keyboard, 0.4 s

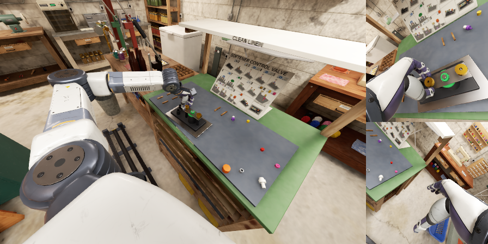R 420 207 -97, 0 100 0, 60 0 80, 96, tips 15 -12 123, 21 106 124, 4 106 125, -13 107 122, -28 104 102. L 20 440 531, 0 100 -1, -59 -1 -81, 28, tips 14 -25 124, 24 -68 126, 6 -68 125, -10 -41 63, -22 -40 56. Base. Head 37 47. Camera 1402, 0 73 68, 100 0 0

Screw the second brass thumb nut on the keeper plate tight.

L> a1 w1 q46 ring 0 0 2 little 0 0 2
